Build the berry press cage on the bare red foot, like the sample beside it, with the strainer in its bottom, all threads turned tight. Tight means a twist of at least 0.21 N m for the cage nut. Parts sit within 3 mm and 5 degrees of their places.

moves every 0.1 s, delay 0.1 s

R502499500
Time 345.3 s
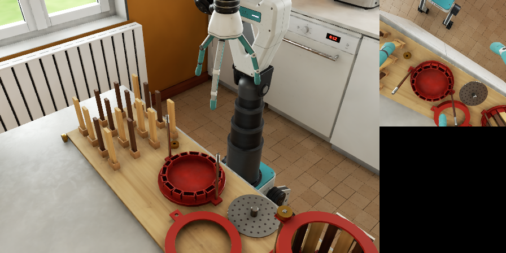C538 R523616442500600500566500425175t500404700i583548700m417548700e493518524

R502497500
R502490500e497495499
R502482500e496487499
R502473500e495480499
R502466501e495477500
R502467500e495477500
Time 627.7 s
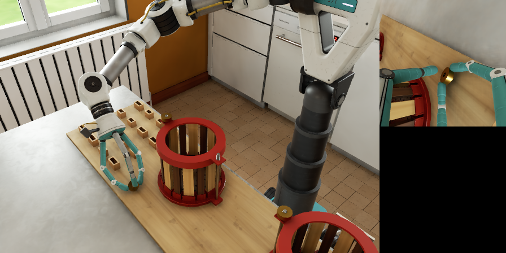C538 R461671406540566436465575556027t500483698i520509699m481508699e481600525

Rt500497500i498501499m502501499
Rt500493501i501503500m498504500
Rt500491501i504504500m495505500
Rt500493501i504504501m495505501
Ri504503501m495504501
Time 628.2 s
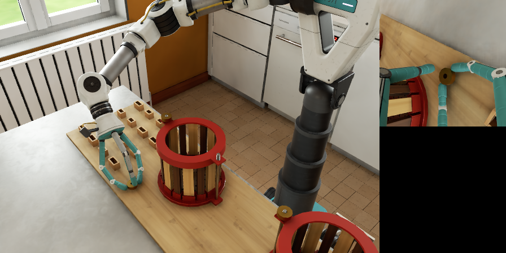C538 R460671407540566436465575556035t500476699i521511699m480511699e481600525

Ri503503501
Ri504503501m496504501
R502498500i504504501m495504501
hold
R502497500m495504501
R501496500
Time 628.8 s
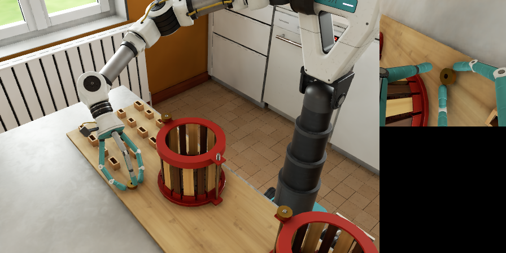C538 R460671407540566436465575556042t500472700i524513699m476513699e481600525

R501494500t500501500i501502501m499502501
R502490499502499503500i499500500m501500500
R503486498504497506500m503499500
R504485497509493513500i498498500e492472491
R504488496515489520500m502499500
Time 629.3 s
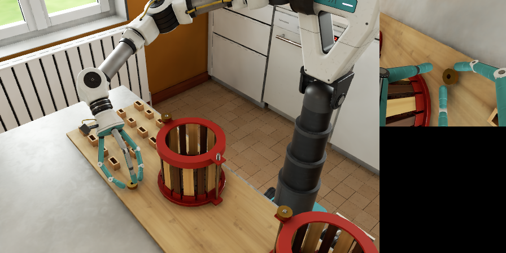C538 R460668407539569439461572557043t500473700i524515700m476515700e480597525

R505489493521485526500i499499500
R505491493526481530500
R505491492529479531500
R504492493530478530500
R504492494528479525500
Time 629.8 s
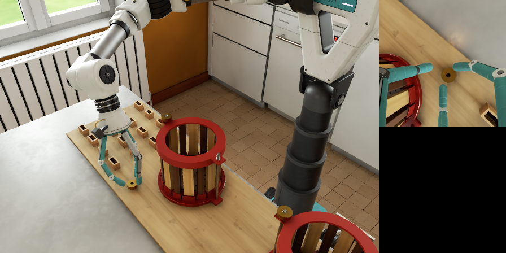C538 R461667407519594472427533560041t500473700i523514700m477514700e476580512

R503493495524482520500
R502494497517489513500
R502496498509494507500
R501498500
hold
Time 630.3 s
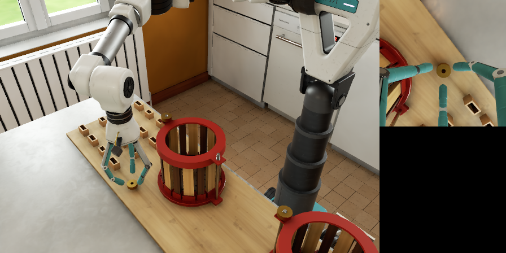C538 R461665407500600500413501549041t500473700i523514700m477514700e478569492

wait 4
R502499500
hold
hold
R501505501
R501511502
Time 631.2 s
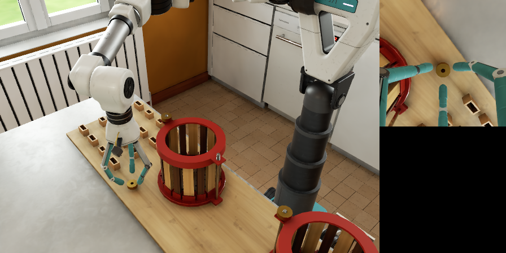C538 R460666407500600500413500549041t500473700i523514700m477514700e478569491

R501516502
R502516501t500503500i497498500m503498500
R502513500t500509500i492495500m508495500
R502508500t500512500i489494500m511493500
Rt500507500i494496500m506496500
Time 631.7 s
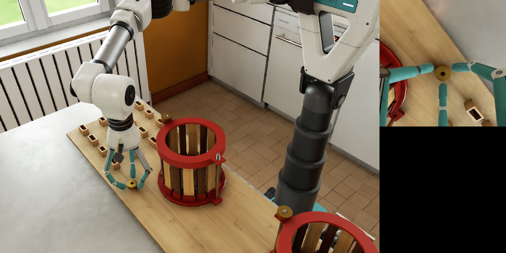C538 R460671408500600500413500549033t500477700i520512700m480512700e478572491

R502501500t500504498i494497497m506496497
Rt500509496i488493494m513492494
Rt500513495i482490492m518489492
Ri483490494
Rt500512496
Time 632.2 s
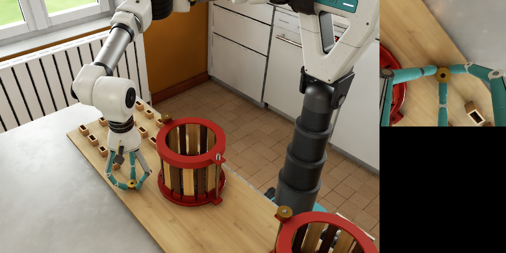C538 R460672407500600500413500549024t500482699i516509699m484510699e478573491

hold
R501497500
R501486500
R501470500500499500500
R501450500500492500500e498475506
R502436500500482500500e500467507
R502427500500471500500e500466506
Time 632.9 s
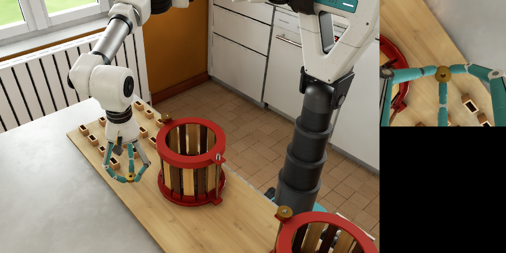C538 R460663408500600500411500545024t500482699i516509699m484510699e478569492

R504425500501462500500e502467505
R508424498500455500500
R517429496500450500500
R533440491500446500500m518491494
R549453487501443500500
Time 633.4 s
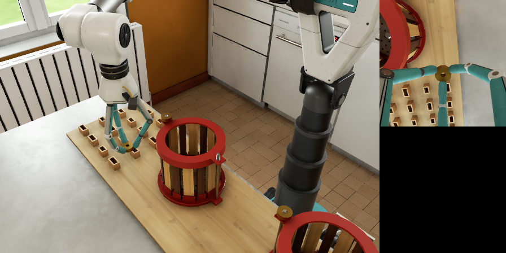C538 R463633407500600499401500489024t500483699i516509699m484509699e479555495

R562471483501441500500
R569484481501440500500
R573494480501441500500e507496479
R574498480500444500500
R574498480500448499500
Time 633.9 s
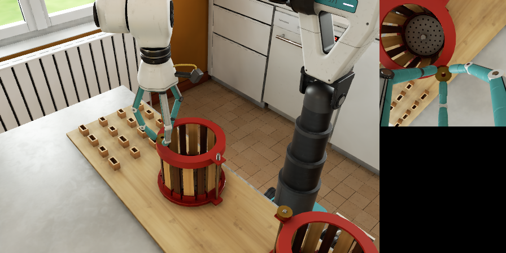C538 R488624400500600500441500419024t500483698i517509699m484510699e481550489

R571499481500452499500
R562499484500458499500
R549499487500465500500
R531499493500477500500i482491493
hold
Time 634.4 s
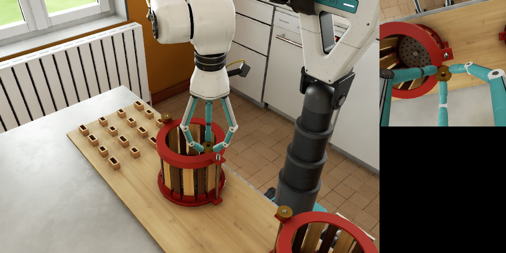C538 R513624392500600500499500400024t500483698i517509699m484510699e485549478

hold
R502499500500499499500
hold
hold
hold
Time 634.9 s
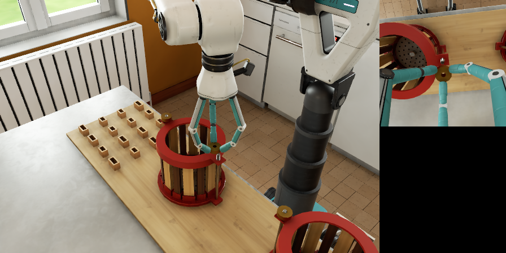C538 R515624392501600500506500400024t500483698i516510699m484510699e486550476

R502500500
R504501502
R505503503
R505504503
R505504503
R506504503
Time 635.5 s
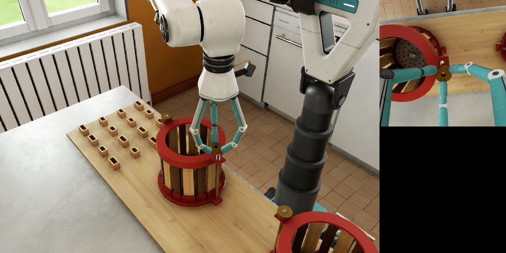C538 R516625393501600500506500400024t500483698i516510699m484510699e486550476

R506504504
R505504503
R503504501t500510497m518491493
R502504500
R502503500
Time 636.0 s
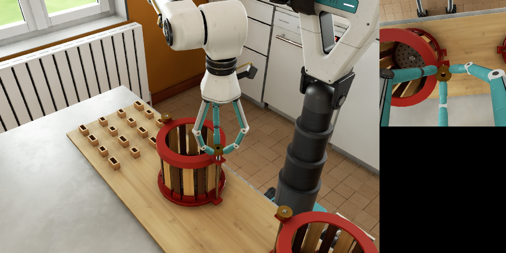C538 R517627394501600500505500400024t500483698i516509699m484510699e485551477

R502503500
R502503500
R502504500e500499500
R501505500
R501506500
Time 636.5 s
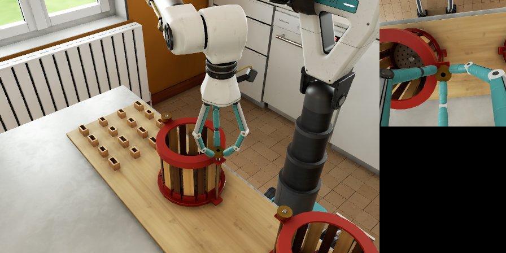C538 R517629394501600500505500400024t500483699i516509699m484510699e485552477

R501506500t500506499i487495496m512494496
R501507500
R501505499
R501503499500500501500t500507498m511494496
R501499500t500510497i484493494m514493495
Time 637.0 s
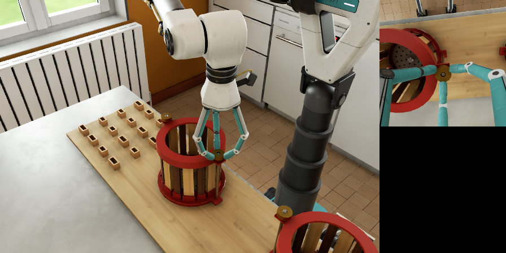C538 R517631394501600500506500400024t500482699i517509699m485510699e485552476

hold
R501498500500500500500t500509497
hold
hold
hold
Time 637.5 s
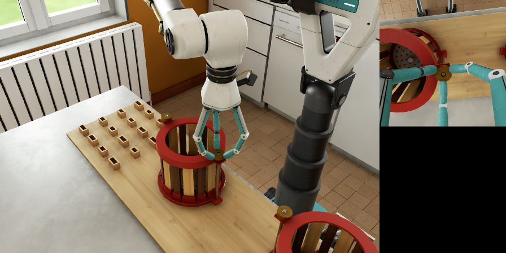C538 R517631394501600500506500400024t500482699i517510699m485510699e485552477

R502500499500514500500t500510497i482492494m516491494
R503500500500530500500t500509498i484493495m514492495
R503500500500550500500t500507498i486495496m511494496
R503500500500563501500e502493499
R502500500500571500500
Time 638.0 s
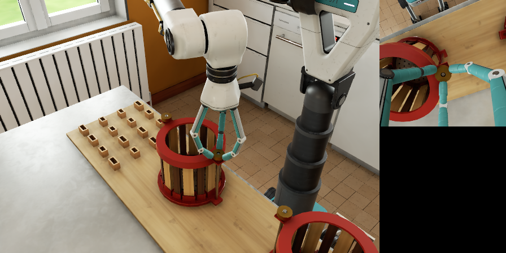C538 R517631394501600500470500405024t500482699i517509699m485510699e485552477

R502500499500575500500i485495496m512493496
R502500499500576500500e502490501
R502500499500577500500t500509498i484494495m514491495
R502500500500577500500t500511497i483493494m516491494
R502500500500577500500i482492494m517491494
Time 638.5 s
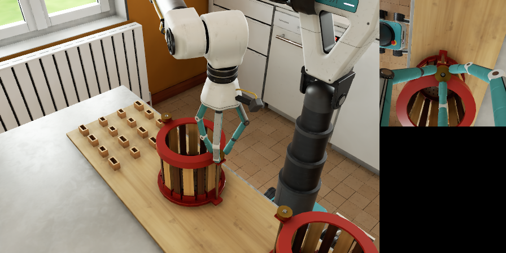C538 R518631394500600500402500478024t500482699i516509699m484510699e486548476

R501500500500577500500e503488501
R501500500500577500500
R501500500500577500500
R501500500500577500500
R501500500500577500500e505486500
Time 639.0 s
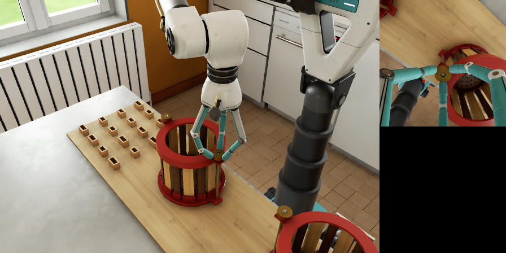C538 R518631394500600500435501576024t500482699i516509699m484510699e488543476

R502500500500577500500
R502500500500577500500
R502500500500577500500
R502500500500577500500e508484498
R502500500500576500500
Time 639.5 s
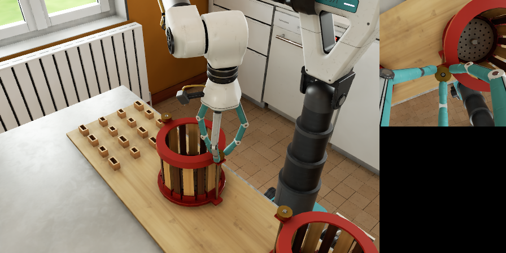C538 R517631394500600499546500589024t500482699i516509699m484510699e491536476

R502500500500577500500
R502500500500577500500
R502500500500577500500e511482496
R502500500500576500500
R502500500500576500500
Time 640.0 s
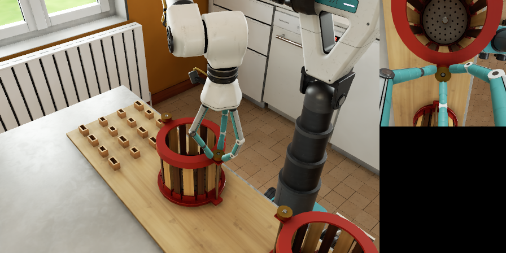C538 R517631394500600500600500502024t500482699i516509699m484510699e495528474

R502500500500575500500
R502500500500570500500
R502500500500561500500t500508497i486494495m513493495
R502500500500543500500t500503499i495498499m504497499
R502499500500525500500t500499500i501500500m499500500
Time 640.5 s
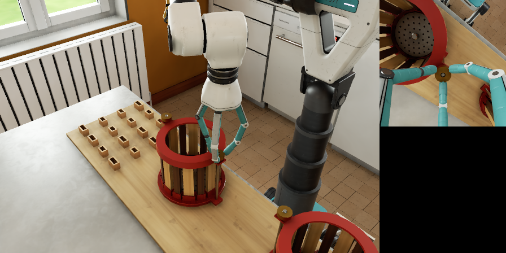C538 R517632394500600500566500425024t500482699i516509699m484510699e499522473

Rt500499500i501501500m499501500
Rt500498500i501501500m499501500
Rt500498500i502502500m499501500
Rt500497500i503502500m498501500
Rt500498500i502501500
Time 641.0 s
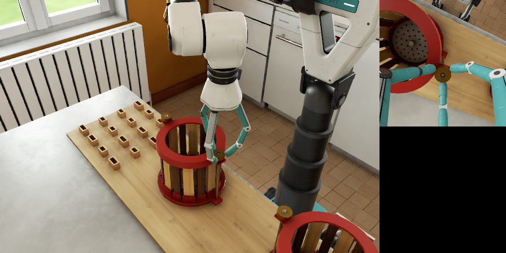C538 R518632394500600500555500416030t500479699i519511699m482511699e500520473

R502499499500500500500t500498500m498501500
R501499499500493500500i501500500
R502499500500480500500
R501499500500462500500i501501500m499500500e491510503
R502499500500446500500
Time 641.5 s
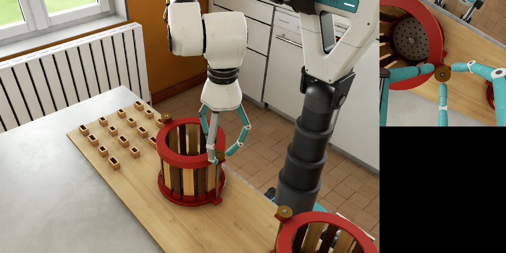C538 R518632394500600500564500423035t500476699i521512699m480513699e500521473

R501499500500435500500
R502500500500429500500
R501500500500427500500
R501499500500427500500
R502499500500427500500e490517503
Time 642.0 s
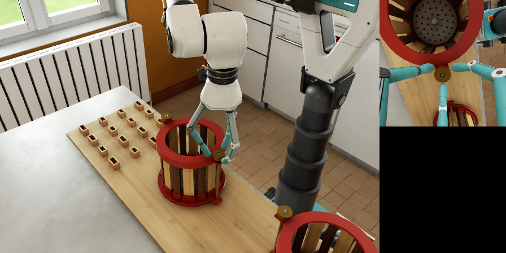C538 R518632394500600500600500505036t500476699i521512699m479512699e495528474

R502499500500426501500
R502499500500426501500
R502499500500426501500
R502499500500426500500
R501499500500426500500e492516503
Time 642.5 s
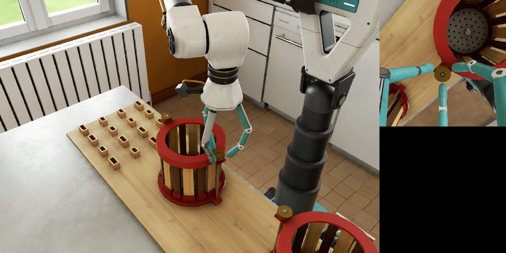C538 R518632394500600500546500589036t500476699i521512699m479512699e491535475

R501499500500426500500
R501499500500427500500
R502499500500427500500
R502499500500427500500
R502499500500426500500e496513500
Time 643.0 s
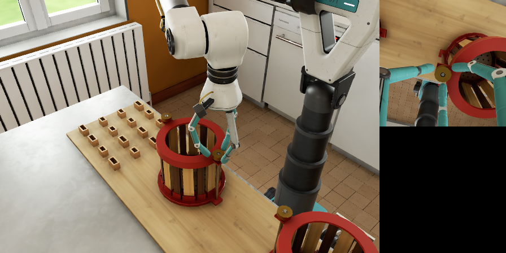C538 R518632394500600500439500579036t500476699i521512699m479512699e488543476

R502499500500426500500
R501499500500426500500
R501499500500426500500
R501499500500426500500e497511500
R502500500500426500500
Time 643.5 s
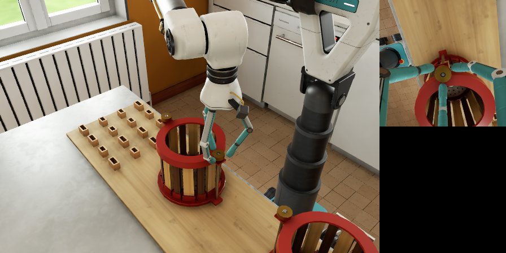C538 R517632394501600500401501488036t500476699i521512699m479512699e486548476

R502499499500426500500
R502499499500426500500
R501499500500430500500t500504500i496498500m504497500e498508500
R502499500500437500500
R502499500500451500500i496498500m504498500
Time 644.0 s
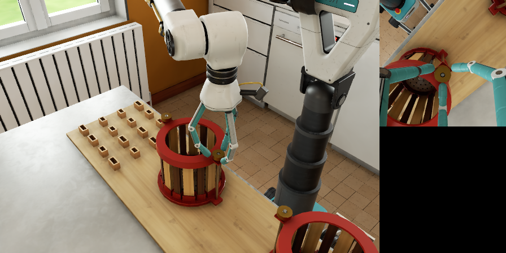C538 R517632394501600500449500414031t500479699i520511699m481511699e485551476

R502500500500470500500t500504500i496498500m504498500
Rt500499500i499499500m501500500
R502499500t500503499i495496498m507497498
R502499500500507501500t500508498i490493496m512494496
R502499500500521501500t500509497i489492495m513494495
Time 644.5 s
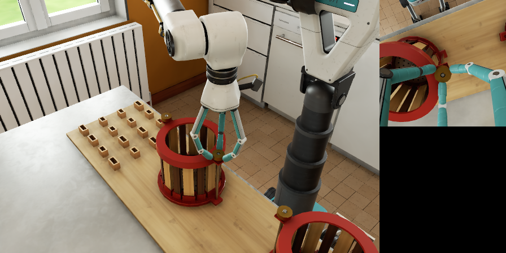C538 R517632394501600500481500402026t500480699i517510699m483509700e485552476

R502499500500539500500
R502499500500555500500i488493496m512493496e501494501
R502498500500567500500t500508498i487495496m510491496
R502498500500573500500
R502498500500575500500t500507498i488496496m509491496
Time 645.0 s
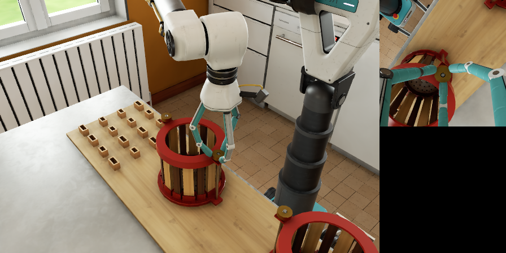C538 R517632394500600500426500433024t500482698i517509699m484510699e486550476

R502499500500576500500e502489502
R502499500500576501500
R502498500500576501500
R502498500500576500500
R502498500500576500500e503488501
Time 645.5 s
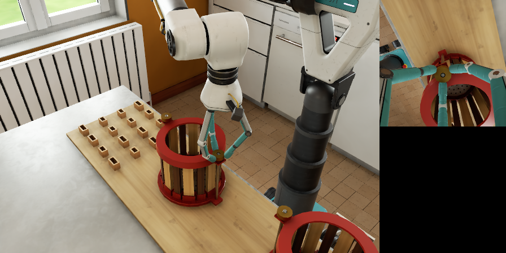C538 R518632394500600500405500532025t500481698i517509699m484509699e487546476

R502499500500576500500
R502498500500576501500
R502499500500576501500
R502498500500576500500e506484500
R502499500500576500500
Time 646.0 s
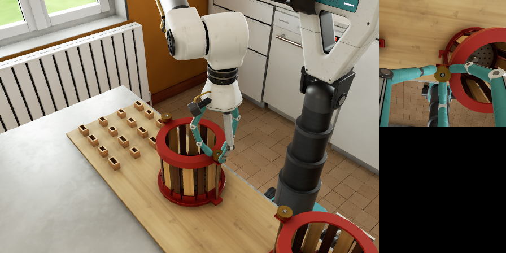C538 R518632394500600500482500598025t500481698i516509699m484509699e488541476

R502498500500576500500
R502499500500576500500
R502498500500576501500t500508498i488496497
R502498500500576501500
R502498500500576501500e510482498
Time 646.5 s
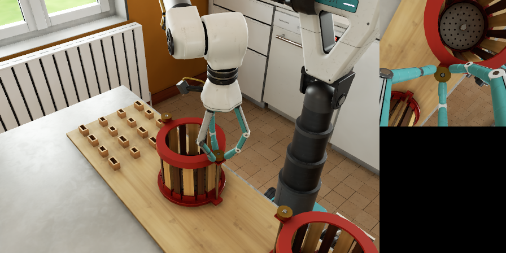C538 R518632394500600500578500563025t500481698i516509699m484509699e491534475

R502499500500576500500
R501498500500576500500
R501498500500576500500t500510497i487496496m511492496e512481497
R501499500500576500500m512491496
R502498500500572500500i487495496
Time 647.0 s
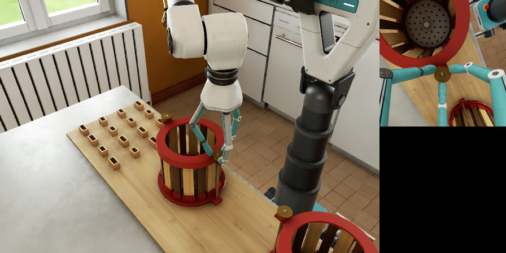C538 R518632394500600501593500463024t500481698i516510699m483509699e496527474

R502499500499565500500m513491495
R501499500500551500500t500505499i494497498m507495498
R501498500500533500500t500501500i501500500m501500500
R501498500500517500500t500499500i501501500m499501500
Rt500498500i501501500
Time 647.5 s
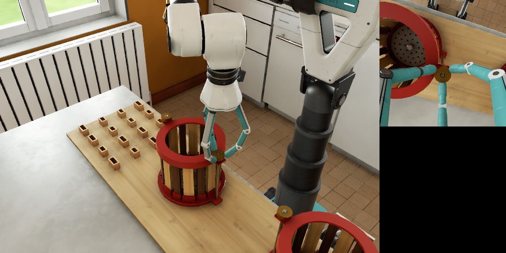C538 R518632394500600500542500409026t500481699i517510699m483510700e501520472

R502499500t500498500i501501500m498501500
Rt500498500i501501500
Rt500499500i502501500m498501500
Rt500499500i502501500m498501500
R502499500500498500500t500498500i502501500
R502499500500486500500t500498501m499501500
R501499500500471501500
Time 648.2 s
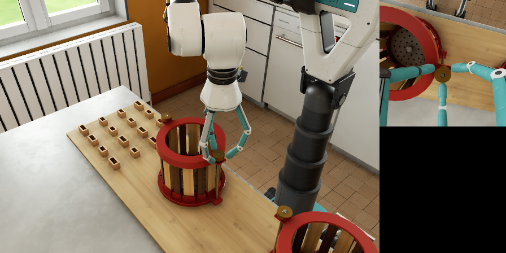C538 R518632394501600500540500408034t500477699i520512699m479512700e501520473

R501499500500452501500
R501499500500438500500
R501499499500430500500
R501499499500426500500e487520503
R502499500500425501500
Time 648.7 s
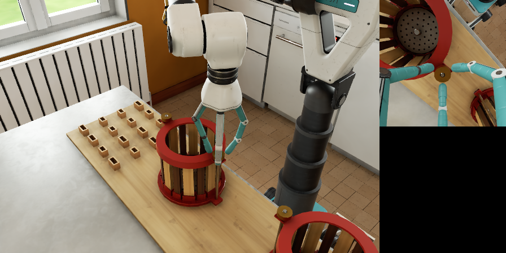C538 R518632394500600500591500459035t500476700i521512699m479512700e496527474

R502499500500424501500
R503499500500424500500
R501500500500424500500
R501499500500424500500e490518503
R501499500500424501500
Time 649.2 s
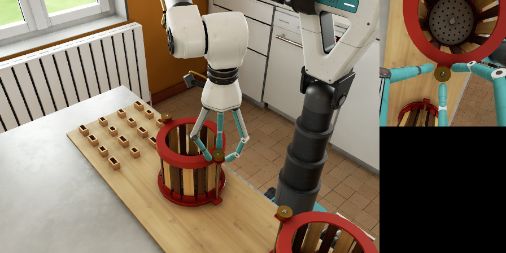C538 R518632394500600500586500551035t500476700i521512699m479512700e492533475

R502499500500424501500
R502499500500424500500
R501500500500424500500e493516502
R501499500500424500500
R502499500500424500500
